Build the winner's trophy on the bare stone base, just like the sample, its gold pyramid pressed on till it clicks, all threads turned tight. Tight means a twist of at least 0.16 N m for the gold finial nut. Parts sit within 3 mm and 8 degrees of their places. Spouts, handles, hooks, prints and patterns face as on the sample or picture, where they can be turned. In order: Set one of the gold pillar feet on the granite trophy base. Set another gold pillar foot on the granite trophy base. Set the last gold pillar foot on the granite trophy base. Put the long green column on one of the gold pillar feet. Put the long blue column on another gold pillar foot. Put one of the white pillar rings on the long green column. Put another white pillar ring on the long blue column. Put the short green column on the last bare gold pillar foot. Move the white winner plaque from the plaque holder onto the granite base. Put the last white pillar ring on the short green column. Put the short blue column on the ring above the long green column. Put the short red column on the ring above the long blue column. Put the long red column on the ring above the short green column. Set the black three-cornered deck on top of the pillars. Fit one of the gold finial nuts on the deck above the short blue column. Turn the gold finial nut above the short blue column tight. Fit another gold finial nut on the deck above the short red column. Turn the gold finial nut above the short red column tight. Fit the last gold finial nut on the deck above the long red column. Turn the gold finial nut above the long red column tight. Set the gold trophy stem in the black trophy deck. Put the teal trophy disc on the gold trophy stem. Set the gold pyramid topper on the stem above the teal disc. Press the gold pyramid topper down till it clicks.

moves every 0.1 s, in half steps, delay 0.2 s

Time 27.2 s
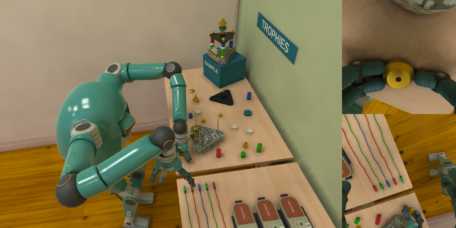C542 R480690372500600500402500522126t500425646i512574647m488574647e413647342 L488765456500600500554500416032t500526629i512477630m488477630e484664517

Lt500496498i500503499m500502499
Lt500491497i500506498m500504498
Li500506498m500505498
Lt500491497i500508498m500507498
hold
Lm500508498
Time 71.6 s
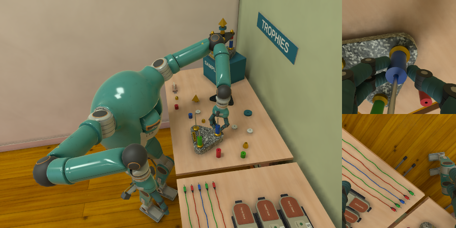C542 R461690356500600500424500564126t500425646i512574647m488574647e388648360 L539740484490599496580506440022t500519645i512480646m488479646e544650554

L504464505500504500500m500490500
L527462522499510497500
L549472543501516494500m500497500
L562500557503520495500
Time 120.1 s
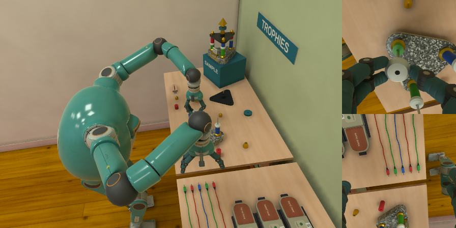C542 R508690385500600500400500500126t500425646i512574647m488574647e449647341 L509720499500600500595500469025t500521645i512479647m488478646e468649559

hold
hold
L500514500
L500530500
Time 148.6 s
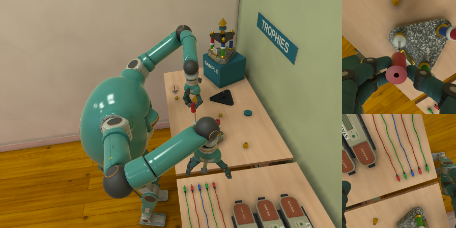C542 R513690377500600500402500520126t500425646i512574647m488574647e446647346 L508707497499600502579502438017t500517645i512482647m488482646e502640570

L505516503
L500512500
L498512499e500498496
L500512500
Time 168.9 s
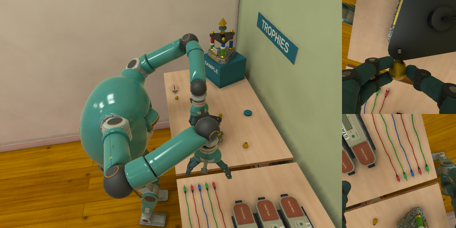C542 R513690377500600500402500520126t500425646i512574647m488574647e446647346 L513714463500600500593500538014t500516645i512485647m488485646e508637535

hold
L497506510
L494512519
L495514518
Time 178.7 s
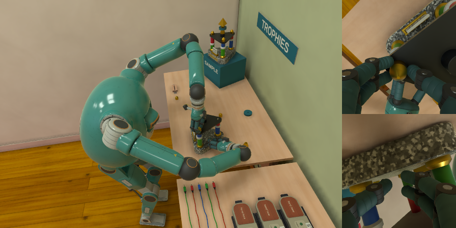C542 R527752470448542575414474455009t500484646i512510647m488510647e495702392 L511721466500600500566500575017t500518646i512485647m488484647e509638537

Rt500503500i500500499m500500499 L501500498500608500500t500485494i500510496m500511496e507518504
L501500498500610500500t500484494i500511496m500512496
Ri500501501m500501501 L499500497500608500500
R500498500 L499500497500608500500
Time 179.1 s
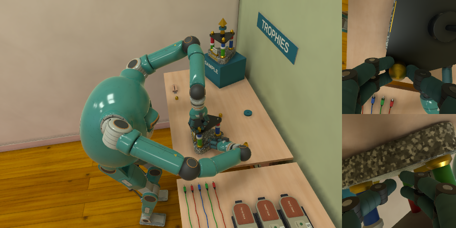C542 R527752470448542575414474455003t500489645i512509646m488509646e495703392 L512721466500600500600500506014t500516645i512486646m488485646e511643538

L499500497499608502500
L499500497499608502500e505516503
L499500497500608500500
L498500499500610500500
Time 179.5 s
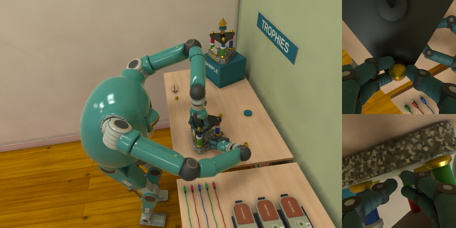C542 R527751470448542575414474455004t500489646i512510647m488510647e495703391 L512721466500600500573500432013t500516645i512485646m488485647e512648539

L498500499498608499500
L498500499498608499500
L498500499500608500500e502510501
L498500499500608500500
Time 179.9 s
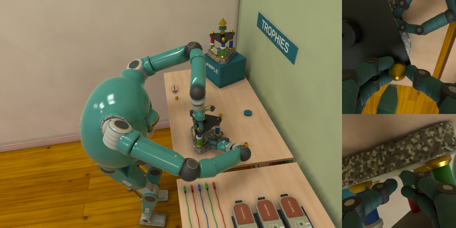C542 R527751470449542575414474455003t500489646i512510647m488510647e495703391 L512721466500600500500500400013t500516645i512485646m488485647e513652540

L498500499500608500500
L498500499500608500500
L500500500500608500500
L500500500499608502500
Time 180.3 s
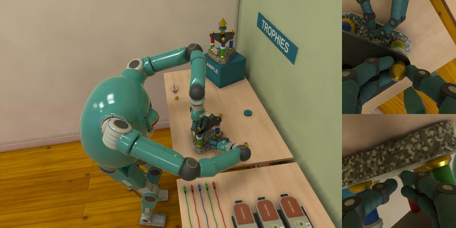C542 R527752470448542575414474455003t500489646i512510647m488510647e495703392 L511721466500600500426500432013t500516645i512485646m488485647e514655540

L500500500499608502500e502508501
L500500500500608500500
L500500500498608499500
L500500500500608500500
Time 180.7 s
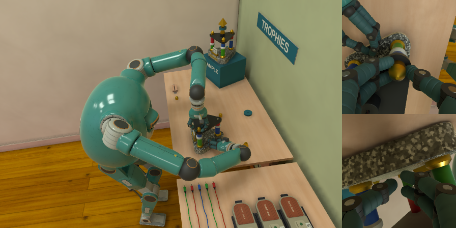C542 R527752470448542575414474455003t500489646i512510647m488510647e495703392 L511722466500600500400500508013t500516646i512486646m488485647e514657540

L500500500500608500500
L501500498499610502500
L501500498499606502500e500504500
L501500498500572500500
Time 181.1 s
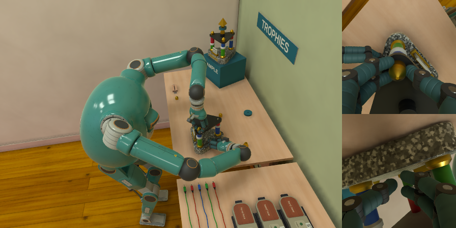C542 R527751470448542575414474455003t500489646i512510647m488510647e495703392 L511722466500600500438500578013t500516646i512486646m488485647e515661541

hold
L499500497500506500500
hold
hold
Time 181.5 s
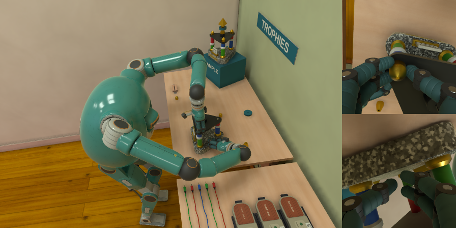C542 R527752470448542575414474455003t500489646i512510647m488510647e495703392 L511722467500600501476500597013t500516646i512486646m488485647e515660541

R500504500 L499500497500494500500t500487495i500509497m500510496
R500508500 L499500497500488500500t500494498i500504499m500504499
R500508500 L499500497500478500500t500501500i500499500m500499500
L499500497500462500500t500502500i500498500m500498500
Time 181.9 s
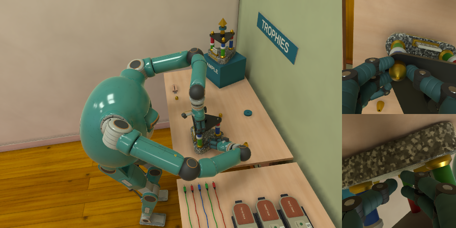C542 R527752470448542575414474455003t500489646i512510647m488510647e495703392 L511722466500600501474499597014t500517646i512486646m488485647e515660541

L498500499500434500500t500502500i500497500m500497500
L498500499500406500500t500503500i500495500m500496500
L500500500500394500500t500504499i500495500m500494499
L501500498500392500500i500496500e498486499
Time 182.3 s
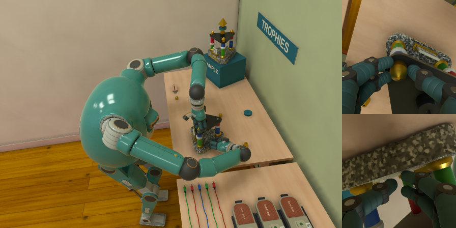C542 R527752470448542575414474455004t500489646i512510647m488510647e495703392 L511721466500600500439500579020t500520646i512483646m488482647e515660540

L501500498500392500500m500498500
L501500498500390500500
L502500501500390500500i500499500
L503500499500392500500e496482498
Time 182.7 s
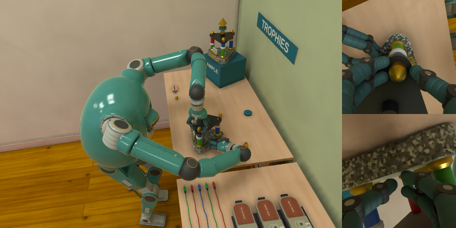C542 R527752470448542575414474455004t500489646i512510647m488510647e495703392 L511722466500600500400500509028t500523645i512479646m488478647e514657540

Ri500499499 L501500498500392500500t500499500
L503498499501392498500
L503500499500392500500
L503500499500392500500e496482498
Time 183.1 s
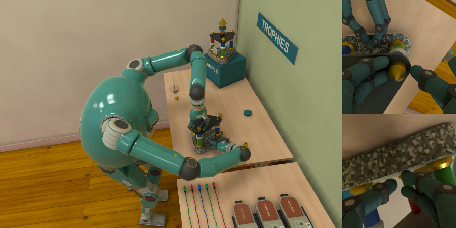C542 R527752470448542575414474455004t500489646i512510647m488510647e495703392 L511722466500600500425500434028t500523645i512478647m488478647e514654540

L502500501500392500500
L502498501500392500500
L501500503500392500500
L502500501500390500500
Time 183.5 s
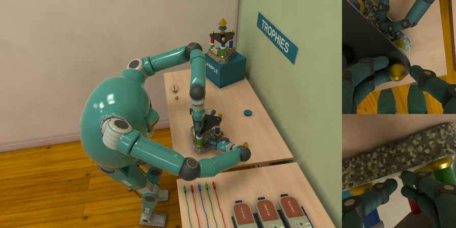C542 R527752470448542575414474455004t500489646i512510646m488510647e495703392 L512721466500600500497500400027t500522645i512478647m488478647e513651539

L500500500500392500500e494478494
L500500500502392501500
L500500500502392501500
L502500501500392500500
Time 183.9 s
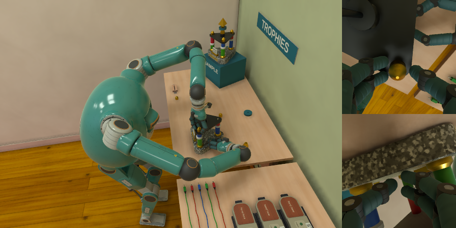C542 R527752470448542575414474455004t500489646i512510646m488510647e495703392 L512721466500600500572500430027t500522645i512478647m488478647e512647539

Ri500498501 L501500503501392498500e492476498
L499500502500390500500
L498500499500392500500
L499500502500392500500
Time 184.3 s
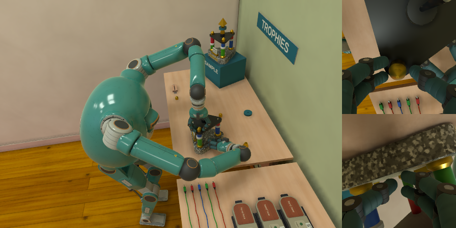C542 R527752470448542575414474455004t500489646i512510647m488510647e495703392 L512721466500600500600500505027t500522645i512478647m488478647e510642538

L499498502500392500500e490472492
Ri500499499 L499500502500400500500
L500500500500438500500
L500500500500478500500
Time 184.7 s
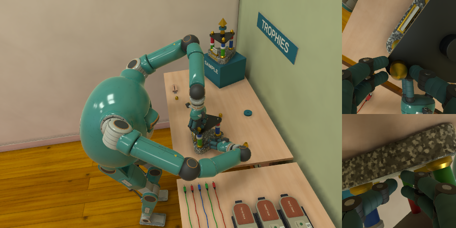C542 R527752470448542575414474455004t500489646i512510647m488510647e495703392 L511721466500600500565500576027t500522645i512478647m488478647e508637536

hold
hold
L500500500500504500500t500496500i500504500m500505500
L500500500500506500500i500505500
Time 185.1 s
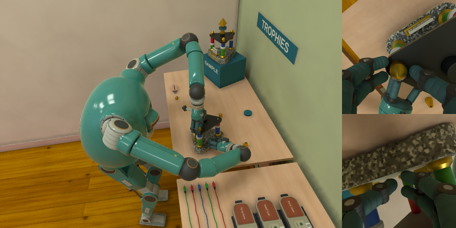C542 R527752470448542575414474455004t500489646i512510647m488510647e495703392 L511721466500600500549500587027t500522645i512478647m488478647e508637536

L500500500500506500500t500496500i500505500m500506500
L500500500500510500500t500495500i500505500m500506500
L500500500500520500500t500501500i500505500m500506500
L503502499500532500500t500501500i500505500m500501500
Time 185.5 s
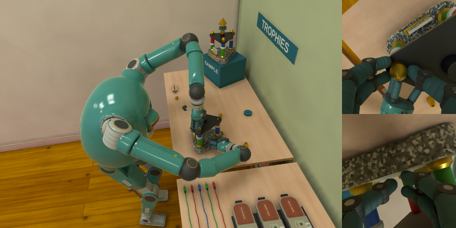C542 R527752470448542575414474455004t500489646i512510647m488510647e495703392 L511721466500600500553500585019t500519645i512483647m488483647e508637536

L503502499500562500500i500505500m500500499
L503500499500592500500t500498500i500501500m500503499
L503502499500606500500t500492498i500504498m500507498
L503502499500610500500t500487495i500508496m500511496
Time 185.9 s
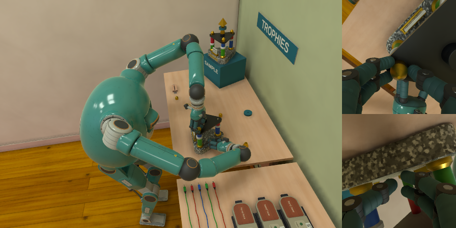C542 R527752470448542575414474455004t500489646i512510647m488510647e495703392 L511721466500600500580500560017t500520646i512487647m488485647e510640537

L503500499500608500500t500484493i500512494m500513495e506518501
L501500498500608500500t500485494i500512495
L501500498500608500500
Ri500498500 L502500496500608500500
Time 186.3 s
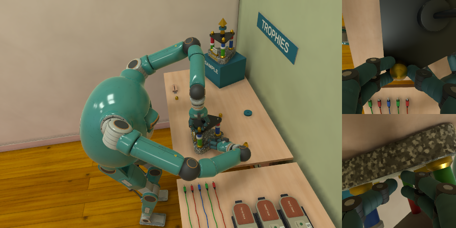C542 R527752470448542575414474455004t500489646i512510647m488510647e495703392 L512721466500600500598500482014t500517645i512487646m488486647e511645538

L502500496500610500500
L500500496500610500500e504512502
Ri500498499 L499500497498608499500
L499500497498608499500
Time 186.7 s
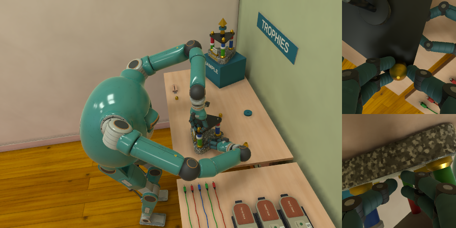C542 R527752470448542575414474455004t500489646i512510647m488510647e495703392 L512722466500600501554500416013t500517645i512487646m488486647e513649539

L499500497499608502500
L499500497500608500500
L497500496500610500500e503510499
L497500496500610500500
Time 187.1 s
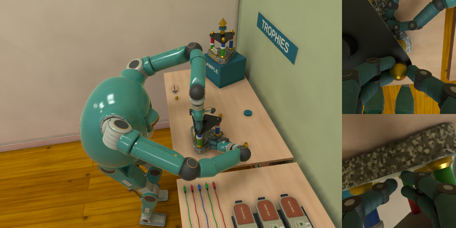C542 R527752470448542575414474455004t500489646i512510647m488510647e495703392 L511722466500600500475500403013t500517645i512487646m488486647e513653540

L497500496499610502500
R501504498 L496500498499608502500
L496500498499608502500
L496500498499610502500e501508503
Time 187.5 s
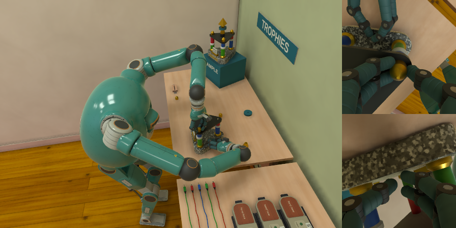C542 R527752470448542575414474455004t500489646i512510646m488510647e495703392 L511722466500600501412500453013t500517645i512487646m488486647e514656540

L498500499499610502500
L498500499500608500500
L498500499500608500500
L498500499499610502500
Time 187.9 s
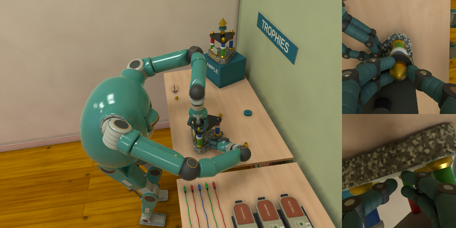C542 R527752470448542575414474455004t500489646i512510647m488510647e495703392 L511722466500600500405500532013t500517645i512487646m488486647e514659540

L497500501499610502500e501506503
L497500501500602500500
L498500499500562500500
L498500499501522503500
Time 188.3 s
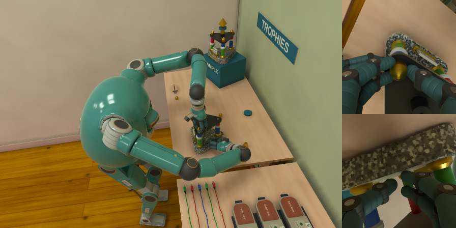C542 R527752470448542575414474455004t500489646i512510647m488510647e495703392 L511722466500600500459500591013t500517645i512487646m488486647e515661541

hold
L498500499500500500500
hold
Lt500489496i500509497m500509497
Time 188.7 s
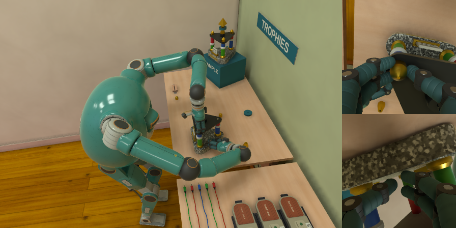C542 R527752470448542575414474455004t500489646i512510647m488510647e495703392 L511722466500600500477500597013t500517645i512487646m488486647e515661541

R499508497i500497500 L498500499500496500500t500496499i500503499m500503499
R499512497 L498500499500490500500t500501500i500499500m500499500
R499514497 L498500499502478501500t500502500i500498500m500498500
R498514499i500497499 L498500499502462501500t500503500i500497500m500497500
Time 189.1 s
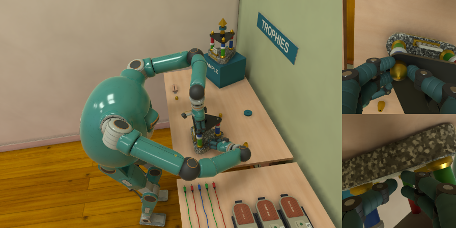C542 R527752470448542575414474455004t500489646i512510647m488510647e495703392 L511722466500600500475500597015t500518646i512487646m488486647e515661541

L498500499500434500500t500504500i500496500m500496500
L500500500500406500500i500494500m500494500
Ri500496499 L502500501500394500500t500501499i500495500m500494499e498486499
L503500499500392500500i500496500m500497499
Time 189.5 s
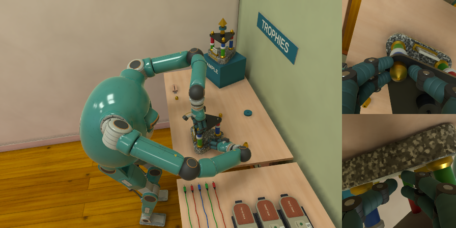C542 R527752470448541575414474455004t500489646i512511647m488510647e495703393 L511722466500600500440500580023t500522646i512483646m488481647e515660540

L501500498500392500500
L501500498500390500500m500501500
L503500499500392500500e497486496
L503500499500392500500
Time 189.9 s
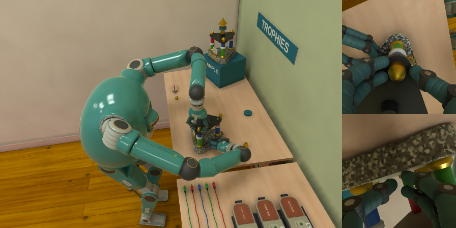C542 R527752470448541575414474455004t500489646i512511647m488510647e495704393 L511722466500600500401500510027t500522645i512479646m488478646e514658540

L503498499500392500500
L503500499500392500500e496482498
Ri500495499 L504500500501392498500
L503500499500392500500
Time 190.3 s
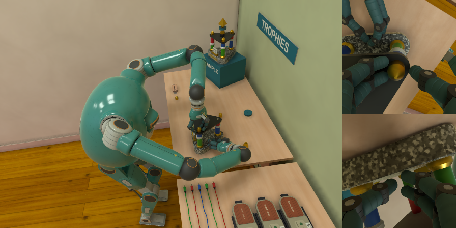C542 R527752470448541575414474455004t500489646i512511647m488510647e495704393 L511721466500600500425500434027t500522645i512478646m488478646e514654540

L502500501500392500500
L504500500500392500500
L503500499500390500500e495480497
L502500501500392500500
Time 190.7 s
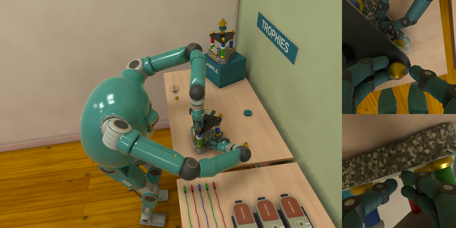C542 R527752470448541575414474455004t500489646i512510647m488510647e495703393 L511721466500600500497500400027t500522645i512478646m488478646e513652539

L502498501500392500500
L501502503502392501500
L502500501500392500500e494478494
L502500501500392500500
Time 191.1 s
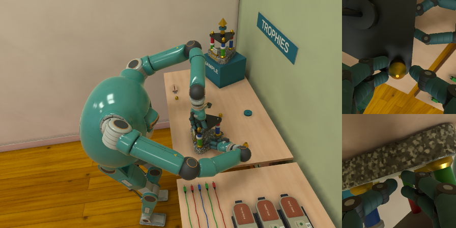C542 R527752470448541575414474455004t500489646i512510647m488510647e495703393 L511721466500600500571500430027t500522645i512478646m488478646e512648539

L501500503500392500500
L501500503500390500500
Ri500495498 L501500503502392501500e492478493
L500500500500392500500
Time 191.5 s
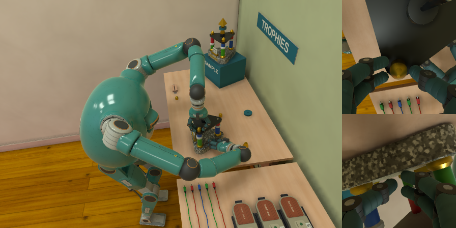C542 R527752470448541575415474455004t500489646i512510647m488510647e495704393 L511721466500600500600500504027t500522645i512478646m488478646e511643538

L500500500500392500500
L500502500500400500500e491476491
L500500500500438500500
L500500500500478500500
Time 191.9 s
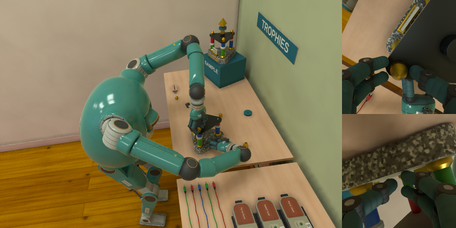C542 R527752470448541575415474455004t500489646i512510646m488510647e495703393 L511721466500600500565500576027t500522645i512478646m488478646e509638536

Ri500494499
L502500501500500500500
Lt500497500i500504500m500503500
L503500499500502500500i500505500m500504500
Ri500494498 L503500499500504500500t500497501m500504500
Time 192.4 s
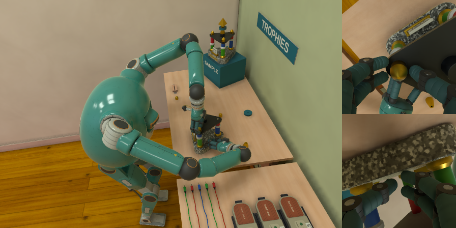C542 R527752470448541575415474455004t500489646i512510647m488510647e495703393 L511721466500600500550500587027t500522645i512478646m488479646e508637536

L502502501500506500500t500497501i500505500m500504500
L500502500500510500500t500496500i500505500m500504500
L501500498500520500500t500501500i500505500m500504500
L503500499500534500500i500505500m500499500
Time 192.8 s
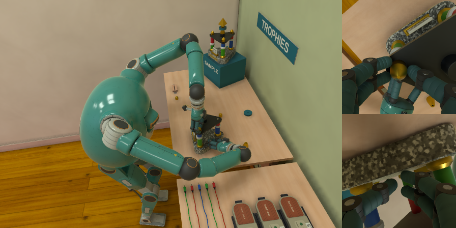C542 R527752470448541575415474455004t500489646i512510647m488510647e495703393 L511721466501600500553500585018t500519646i512484647m488483646e508637536

L503502499499564502500t500496499i500502499m500501500
L503502499499592502500t500490497i500504498m500505498
L503502499500604500500t500489497i500505498m500506498
L503500499500608500500t500491497i500505498
